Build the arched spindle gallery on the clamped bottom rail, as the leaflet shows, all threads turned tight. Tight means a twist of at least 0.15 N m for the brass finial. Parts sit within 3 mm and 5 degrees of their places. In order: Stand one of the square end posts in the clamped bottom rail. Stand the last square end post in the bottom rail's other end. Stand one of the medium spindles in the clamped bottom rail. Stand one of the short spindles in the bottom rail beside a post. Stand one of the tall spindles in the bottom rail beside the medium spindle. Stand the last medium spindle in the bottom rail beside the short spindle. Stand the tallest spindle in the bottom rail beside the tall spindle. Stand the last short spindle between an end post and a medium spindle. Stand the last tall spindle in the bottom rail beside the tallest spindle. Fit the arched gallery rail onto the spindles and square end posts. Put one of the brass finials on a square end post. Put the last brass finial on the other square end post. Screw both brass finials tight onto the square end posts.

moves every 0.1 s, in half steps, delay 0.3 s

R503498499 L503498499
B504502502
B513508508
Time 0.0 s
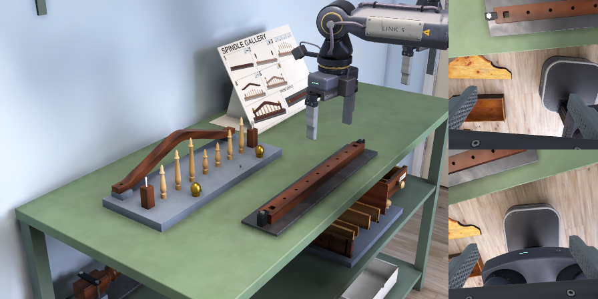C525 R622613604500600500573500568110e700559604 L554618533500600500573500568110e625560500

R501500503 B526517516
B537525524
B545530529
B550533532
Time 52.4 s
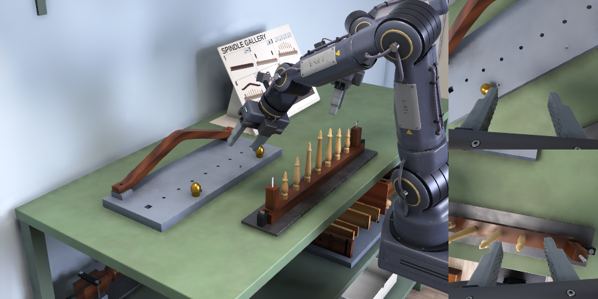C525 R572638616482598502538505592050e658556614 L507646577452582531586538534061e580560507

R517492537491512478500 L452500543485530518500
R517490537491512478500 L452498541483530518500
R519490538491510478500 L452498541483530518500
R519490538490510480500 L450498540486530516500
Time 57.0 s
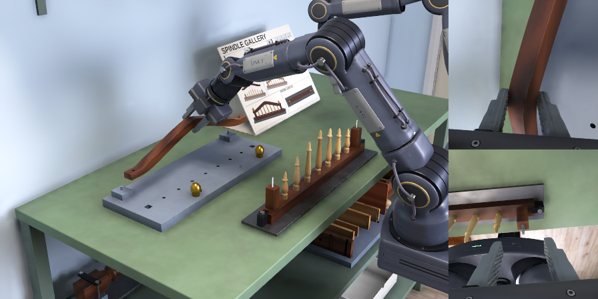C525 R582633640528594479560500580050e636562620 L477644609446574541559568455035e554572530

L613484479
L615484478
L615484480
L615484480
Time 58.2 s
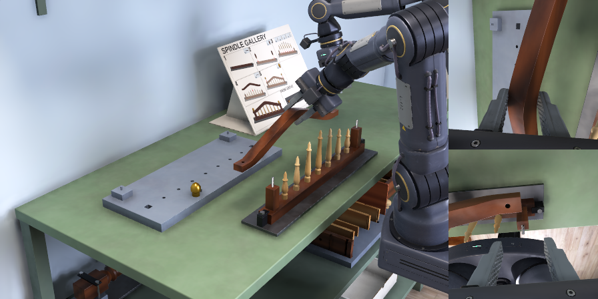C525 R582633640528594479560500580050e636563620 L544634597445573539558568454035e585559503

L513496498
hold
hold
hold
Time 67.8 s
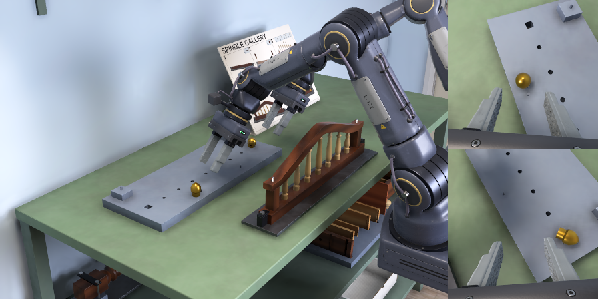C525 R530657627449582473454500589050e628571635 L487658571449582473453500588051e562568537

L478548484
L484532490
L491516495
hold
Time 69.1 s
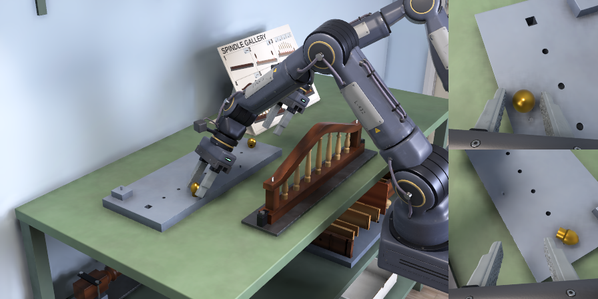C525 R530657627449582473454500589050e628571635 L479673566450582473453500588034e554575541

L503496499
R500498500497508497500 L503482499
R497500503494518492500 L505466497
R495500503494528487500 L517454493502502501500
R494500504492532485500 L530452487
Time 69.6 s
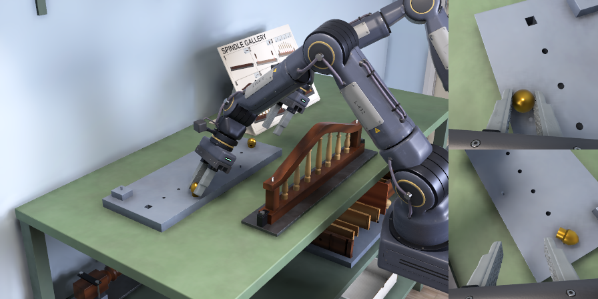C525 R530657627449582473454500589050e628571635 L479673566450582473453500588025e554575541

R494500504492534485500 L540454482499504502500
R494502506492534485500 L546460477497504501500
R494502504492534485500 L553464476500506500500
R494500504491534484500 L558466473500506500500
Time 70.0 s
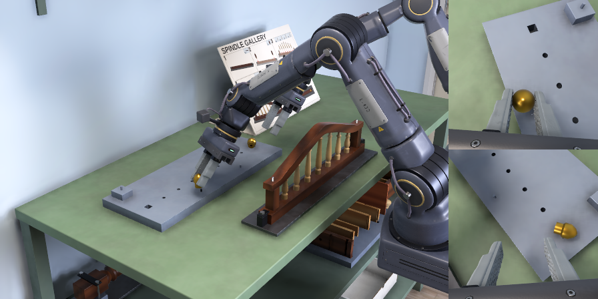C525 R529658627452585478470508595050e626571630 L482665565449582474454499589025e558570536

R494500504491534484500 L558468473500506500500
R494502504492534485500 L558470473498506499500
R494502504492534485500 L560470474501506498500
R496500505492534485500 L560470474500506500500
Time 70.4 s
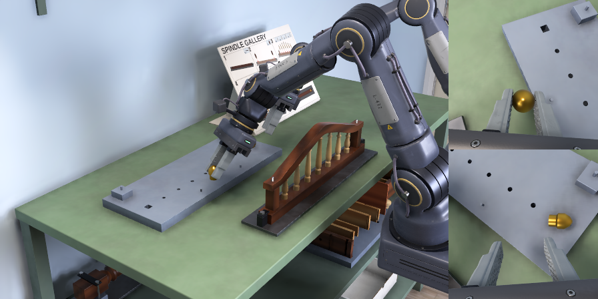C525 R527658628457589484495516599050e621571624 L492657560448582476458499591025e567564527

R496500505491534484500 L560470472500504500500
R495502503491534484500 L560470472498506499500
R495502503490534486500 L558472473498506499500
R495500503492534485500 L558474473500506500500
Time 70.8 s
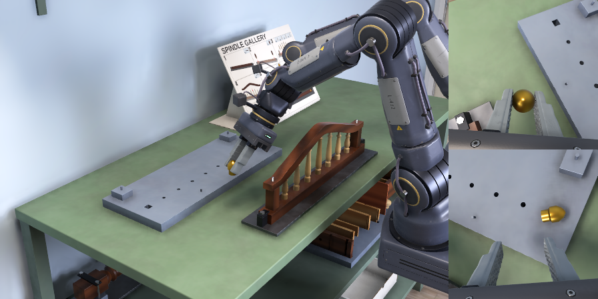C525 R526659629464593488520520596050e617573618 L503651555447582478462499592025e575560516

R496500505492534485500 L555478474500504500500
R497502503492534485500 L552484478500504500500
R496500505490534486500 L544494481500504500500
R495500503490534486500 L534502486
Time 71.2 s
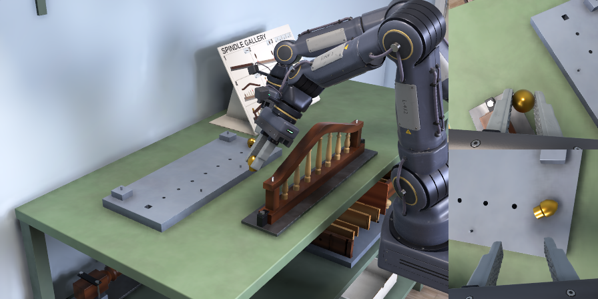C525 R524659630472595490545523586050e611576615 L515646549446582480466500594025e584559503

R494500504491534484500 L522508491500502500500
R495500503491534484500 L512510496
R497500503491534484500 L505508497
R497500503492534485500 L504506501
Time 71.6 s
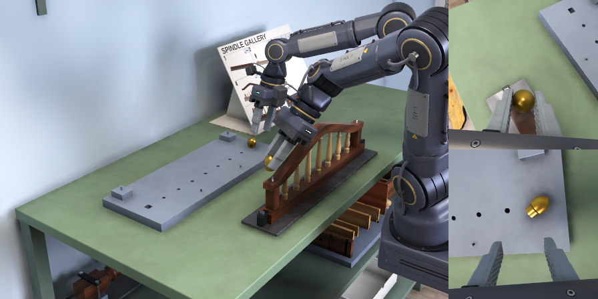C525 R523660631480597490567522571050e606580613 L524645545445582482468499595025e589561494

R497500503492534485500
R496500501491532484500 L502500501
R496500501491532484500
R495500503491534484500
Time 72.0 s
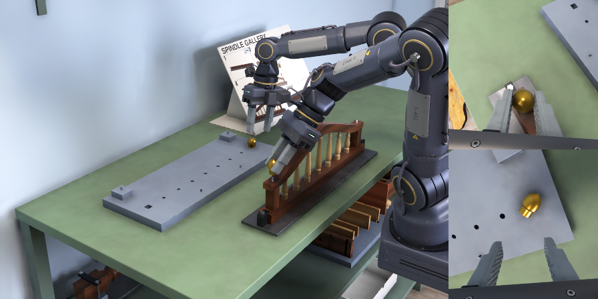C525 R522660631489599488584516551050e601586613 L525647544445582482469500595025e589561494

R496500501492534487500
R497500503492532487500
R497500501493524489500
R499500502494518492500
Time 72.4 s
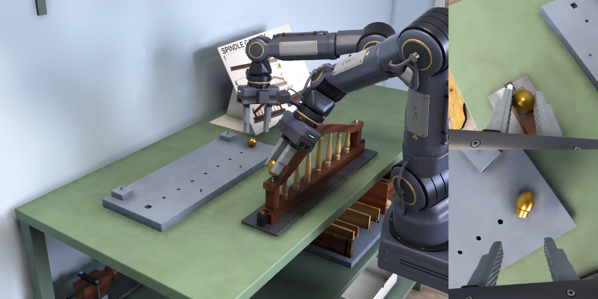C525 R520660632496598483595508529050e596594615 L525647544445582482469500595025e589561494

R500498500497512495500
R500498500499506497500
hold
hold
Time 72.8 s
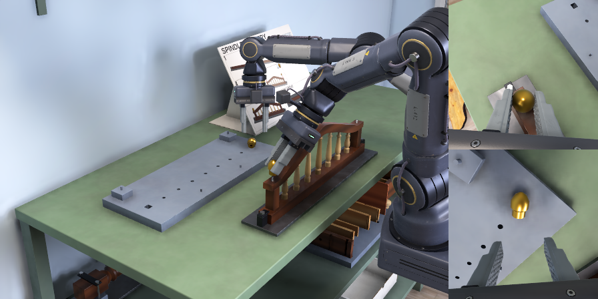C525 R519660632501598479599501511050e592600618 L525647544445582482469500595025e589561494

hold
R501504503498510499500 L504504499
R497510508498520499500 L504508499
R495522515497524501500 L504508499
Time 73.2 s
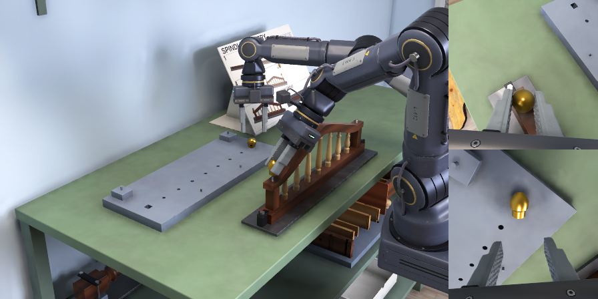C525 R519660632502598478600500508050e592602618 L525647544445582482469500595025e589561494

R495530520497522501500 L500504500
R499542527497514501500 L500502500
R504552533500506500500 L498504499
R505546529 L502506501
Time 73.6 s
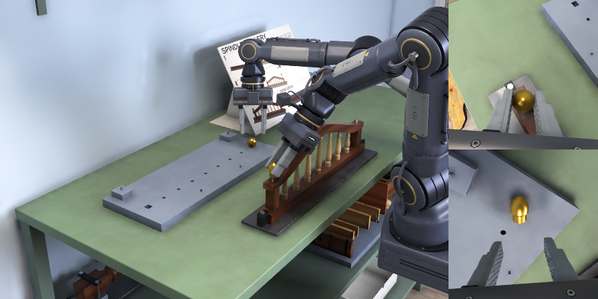C525 R518663633499597477600500497050e592603619 L525648544445582482469500595025e589561495

R504532520 L504506499
R503514510 L504504499
hold
R503498499
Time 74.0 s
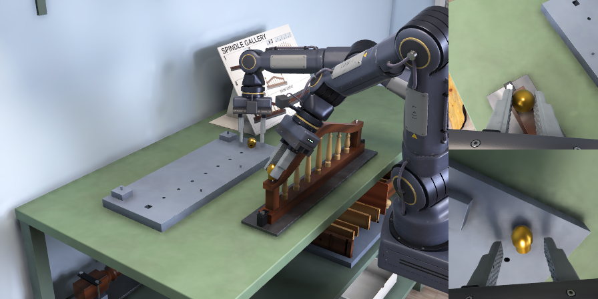C525 R518672639498597476600500491050e591606623 L524650544445582482469500595025e588560495

R503498499500500500460
R502498501500500500460
R502498501500500500460
R504500499500500500460
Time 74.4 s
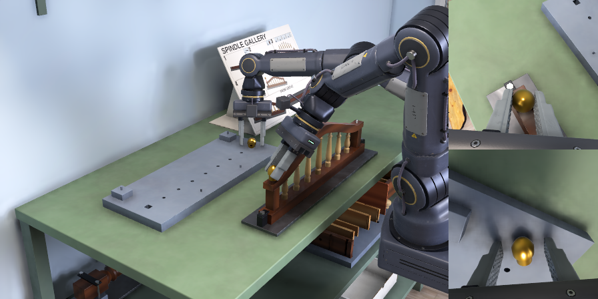C525 R518674640498597476600500491050e590607623 L525650544445582482469500595025e588560496

R504500499
hold
R504494499
R518472496e509472486
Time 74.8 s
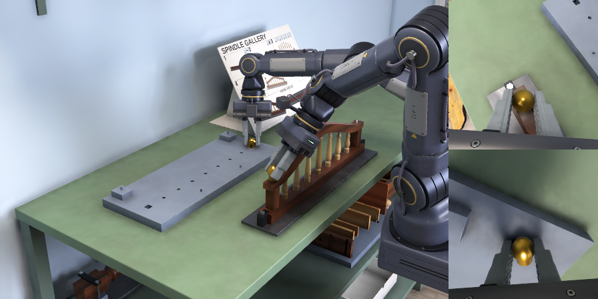C525 R518674640498597476600500491024e590608623 L525650544445582482469500595025e588560496

R532446492
R544426489501498503500
R550424490501496504500
R547442493502488511500
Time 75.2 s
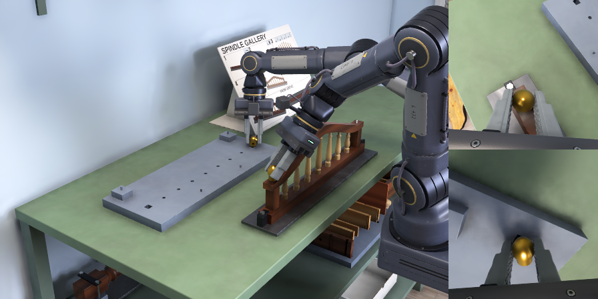C525 R520671640498597476600500491024e591605622 L525650544445582482469500595025e588560496

R541464497507478517500
R534484499509472522500
R532488500511470525500
R532490498511472525500
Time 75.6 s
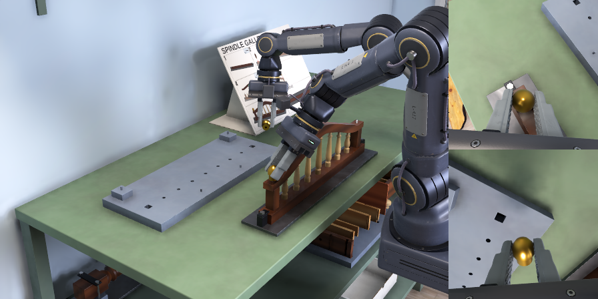C525 R529659638493597478600506496024e600588618 L525650544445582482469500595025e588560496

R532490498511472525500
R532490498509472524500
R532490500509470524500
R532490500509470524500
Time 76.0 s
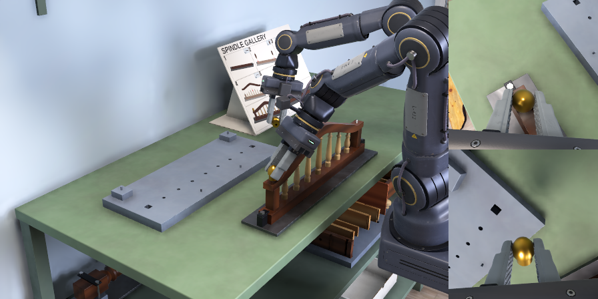C525 R535656638481597482596522517024e611576616 L525650544445582482469500595025e588560496

R532490498511472525500
R532488498511472525500
R530488498509472524500
R532488498509470524500
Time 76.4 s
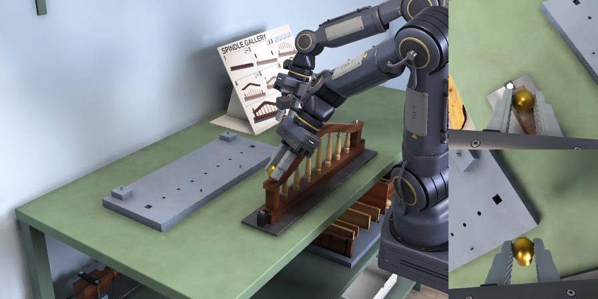C525 R541655638468593483585536539024e623568618 L525650544445582482469500595025e588560496

R533490496511470525500
R533488496511470525500
R531488496509472524500
R531488496509472524500
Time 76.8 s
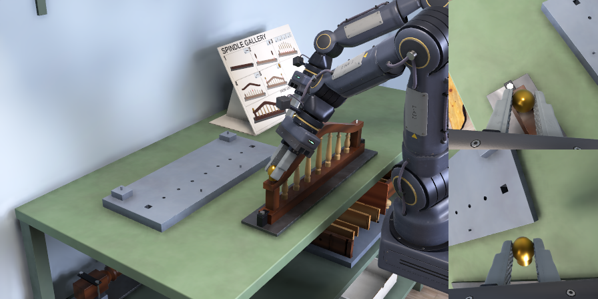C525 R547653638456588481568546557024e635564623 L525650544445582482469500595025e588560496

R531490496508470526500
R533488496508470526500
R535488497511470525500
R534488494511472525500
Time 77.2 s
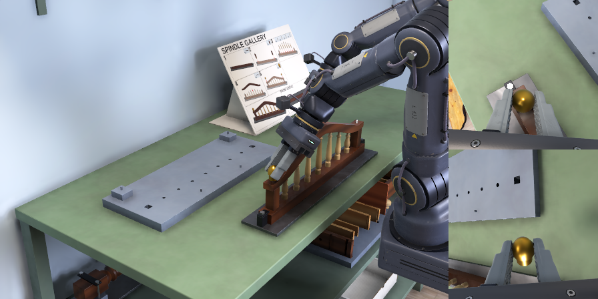C525 R553651637445580477546552572024e647562629 L525650544445581482469500595025e588560496

R532490494511472525500
R534488494510470527500
R534488494511468525500
R534488493509470524500
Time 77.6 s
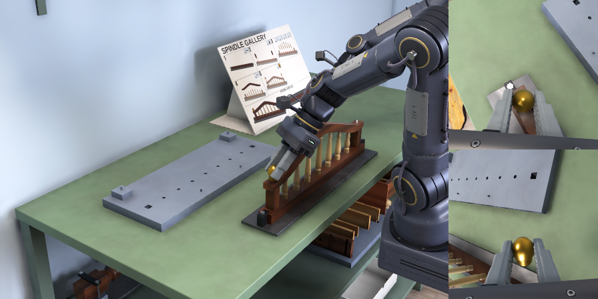C525 R559649636437572470521553583024e657562633 L525650544445581482469500595025e588560496

R534488493509470524500
R536488493510470527500
R535490495511470525500
R536488493511470525500 L503500499501500498500
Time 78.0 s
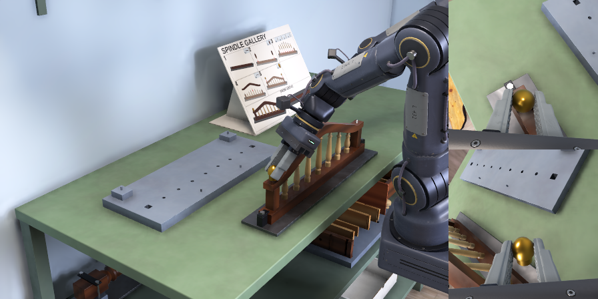C525 R566647635432562461494548587024e664563636 L525650544445581482469500595025e588560496

R534488493511472525500
R536488493511472525500
R536490493509470524500
R536490493509470524500
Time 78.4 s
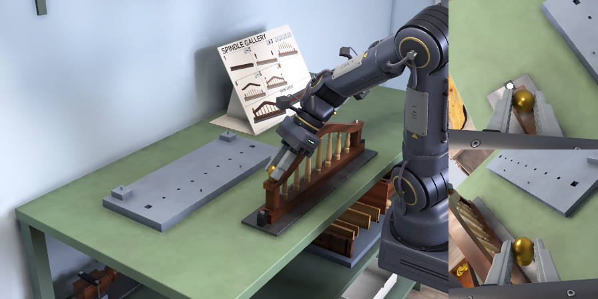C525 R573644634431553451467538586024e668563637 L525650544445582482469500595025e588560496

R538490494508470526500
R539490492510470527500
R539490492511472525500e497502503
R536494493509472524500
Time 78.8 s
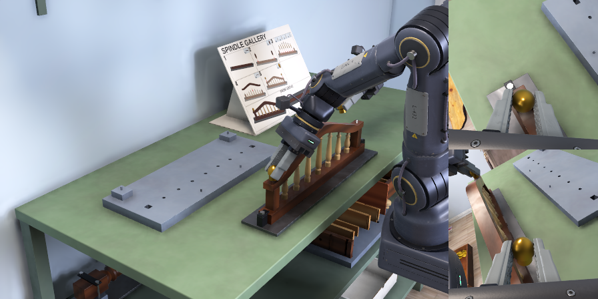C525 R580643633434545440445525579024e669564638 L525650544445582482469500595025e588560496

R534500493509474522500
R529512495507478517500
R523518495506484513500
R511522498502492507500
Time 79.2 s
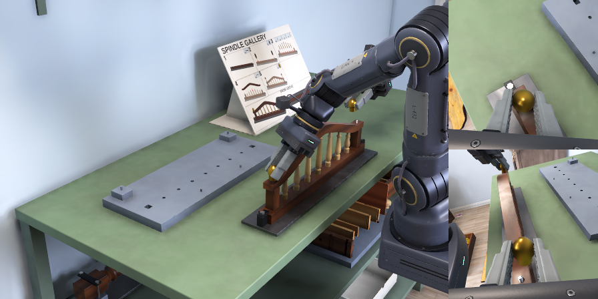C525 R588641632440538430427509568024e669564639 L525650544445582482469500595025e588560496

R505516497
R503510499
R503502499502500501500
hold
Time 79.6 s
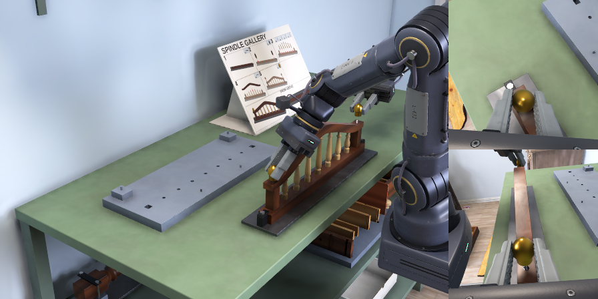C525 R591645631444535425420500560024e667566643 L525650544445582482469500595025e588560496

R501498498
hold
hold
hold
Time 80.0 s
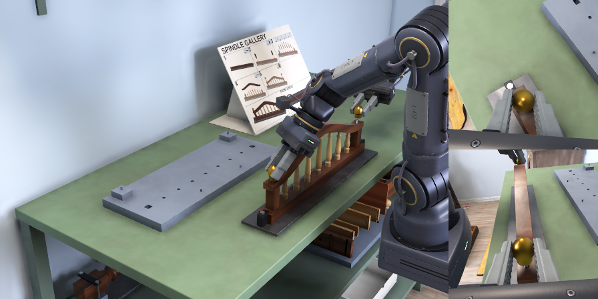C525 R591646631444536426420500560024e667567643 L525650544445582482469500595025e588560496

hold
R501500498
hold
hold
R501498498
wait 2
R503502499
R502508501
R501508498
R499506497
R499504496
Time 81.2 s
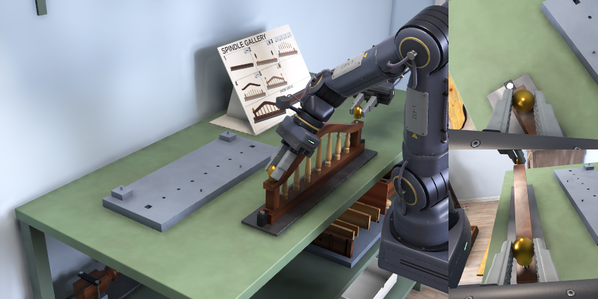C525 R591646631444536426420500560024e666567644 L525650544445582482469500595025e588560496

R499504496
R501506496
R503508499
hold
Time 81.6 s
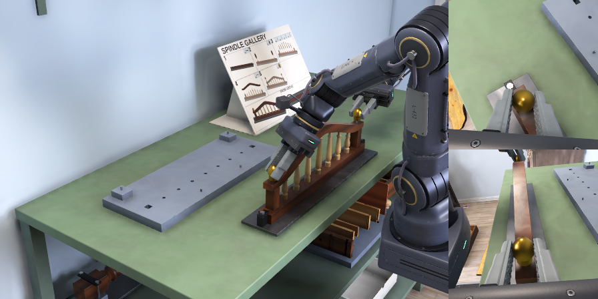C525 R591648631444536426420500560024e666567645 L525650544445582482469500595025e588560496

R502502501
hold
hold
R503502499503500499511 L503500499500500500511
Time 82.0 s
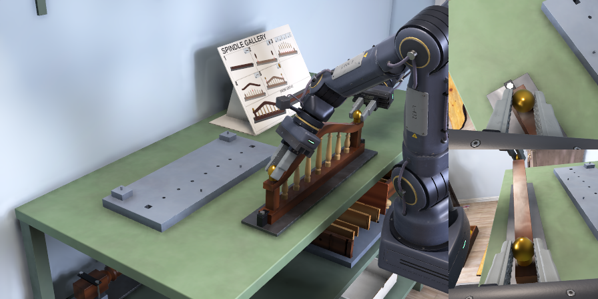C525 R591649631443535425420500560024e665568646 L525650544445582482469500595025e588560496

hold
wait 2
R501500498500500500500
hold
R503500499506500496500 L501500498501500496500
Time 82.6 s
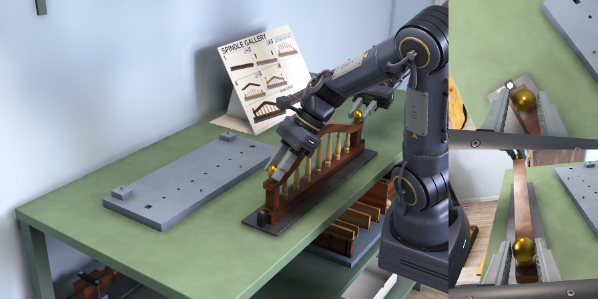C525 R591649631444536426420500560035e665568646 L525650544445582482469500595036e588560496

R503500499519500487500 L501500498504500489500
R503502499528500480500 L503500499506500483500
R503502499531500477500 L503500499506500483500
R502502501529500476500 L502500501506500483500
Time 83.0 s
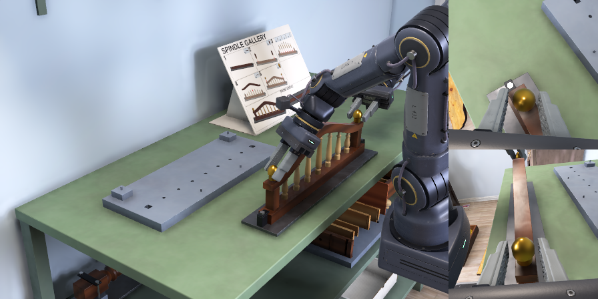C525 R591650631444537426420500560035e665568645 L525650544446582482469500595036e588560496

R502502501529500478500 L502500501506500483500
R502502501530500479500 L503500499506500481500
R504502501531500477500 L503502499506500481500
R504502501531500477500 L503502499506500481500
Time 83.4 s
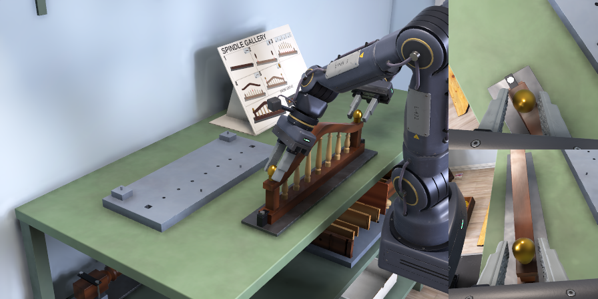C525 R591650631452559436420500560035e669563637 L525651544456589485469500595036e588560495

R504502501531500477500 L503500499506500483500
R502500501530500479500 L504500499506500483500
R502500501529500478500 L503500499506500483500
R504502501529500478500 L503500499506500481500
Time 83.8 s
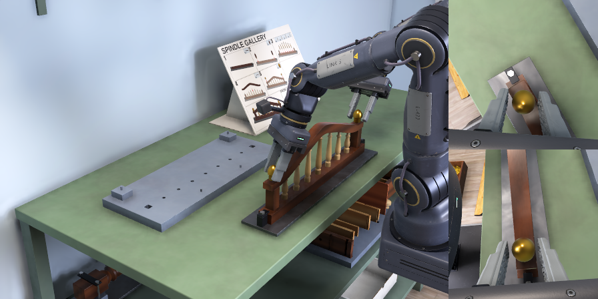C525 R591651631463578450420500560035e672561632 L525651544468594489469500595036e588560496

R504502501529500476500 L503500499506500481500
R504500501531500477500 L503500499506500483500
R504500499531500477500 L504500501506500483500
R504500501531500477486 L504500499506500481485
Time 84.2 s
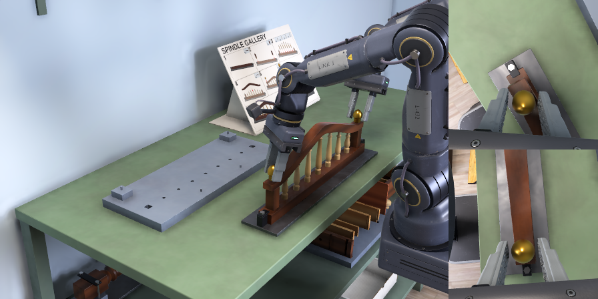C525 R592651632476592468420500560035e672560630 L525651544481598494469500595036e587560498

R504500501529500478500 L503500499506500483500
R504500501523524482500 L503500499504522487500
R503500499512568489500 L502500501503564492500
R502500501503600497500 L503498499501594498500
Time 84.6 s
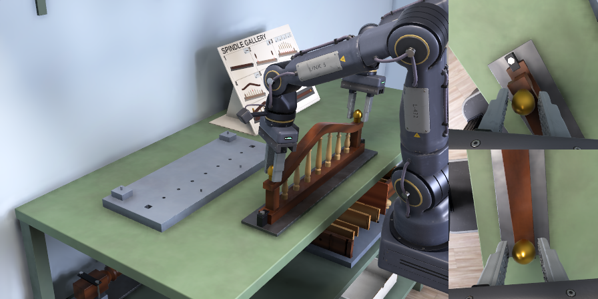C525 R592652632492599489420500560035e667560629 L526651545494600498469500595036e584560501

R502500501500614500500 L503498499500608500500
R502500501499612502496 L503498499500608500500
R503500499500616500500 L503498499498610499500
R503500499498614499500 L503498499497606501500
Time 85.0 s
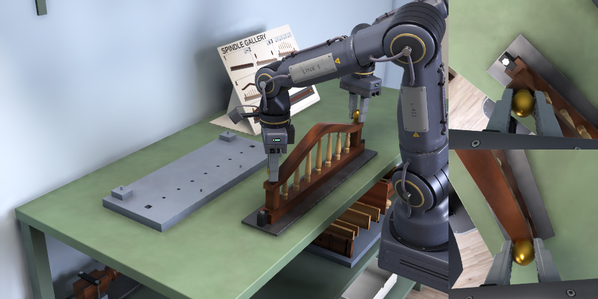C525 R592652632500600500450500586025e663560628 L526652545500600500506500600025e583560502

R503500499498614499500 L503498499499608502500
R503498499500612500500 L503498499500608500500
R503498499500614500500 L501498498500610500500
R503498499499616502500 L501498498500610500500
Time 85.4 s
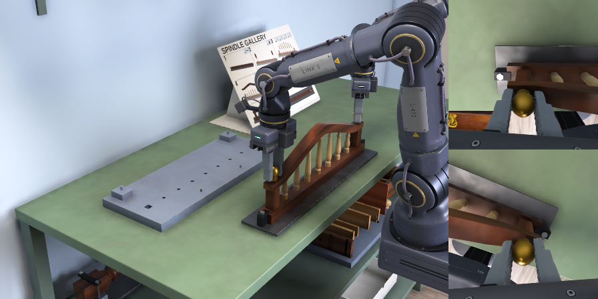C525 R592652632500600500528500596025e662559627 L526652545500600500573500568025e583560502

R503498499499614502500 L503498499499608502500
R501498498500614500500 L503498499499608502500
R501498498500614500500 L503498499500610500500
R501498498500612500500 L501498498500608500500
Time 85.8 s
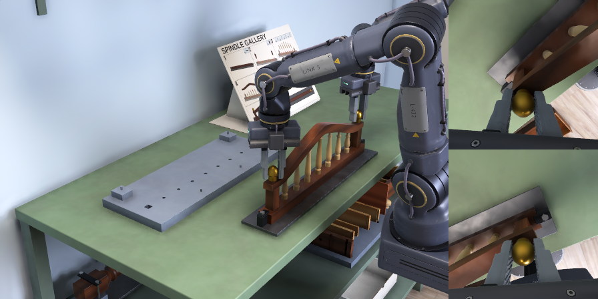C525 R592652633500600500588500547025e662559625 L526652545500600500600500498025e583560502

R503498499499614502500e497496484 L503498499500608500500
R503498499499614502511 L503498499499606502511
R503498499499614502500 L503498499497610501500
R501498498500564500500 L503498499498560499500
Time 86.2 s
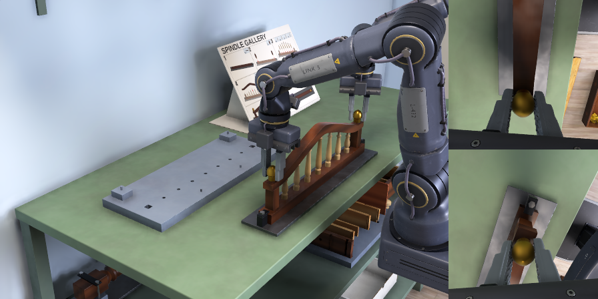C525 R592652632500600500595500470025e662558623 L526652545500600501571500429025e583560501

R503498499500478500500 L501498498500476500500
R502500501500410500500 L500498500500408500500
R502500501500386500500 L502498501500386500500
R502500501500382500500 L502498501500382500500
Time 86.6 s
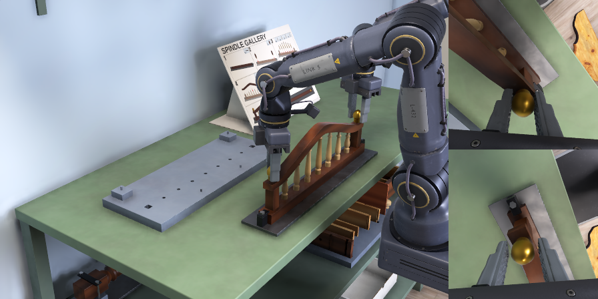C525 R592652632500600500554500416036e661557621 L526652545500600500513500401031e583560501

R503498499500380500500 L503500499500380500500
R503498499500382500500 L503500499500382500500
R502498501500382500500 L503498499500382500500
R502500501500382500500 L502498501500382500500
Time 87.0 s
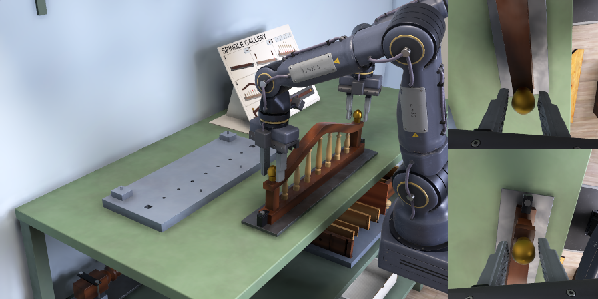C525 R592652632500600500596500471036e662558623 L526652545500600500575500434036e583560501

R503500499500380500500 L502498501500380500500
R503500499500380500500 L502498501500380500500
R503498499500380500500 L503498499500378500500
R502498501500380500500 L503500499500380500500
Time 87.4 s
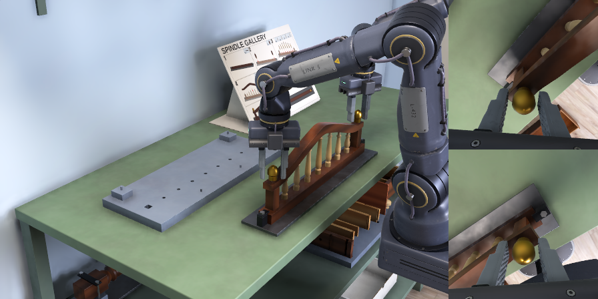C525 R592652632500600500586500551036e662559625 L526652544500600500599500510036e583560502

R502498501500382500500 L503500499500382500500
R502500501500380500500 L502498501500382500500
R503500499500380500500 L502498501500380500500
R503500499500382500500 L503498499500382500500
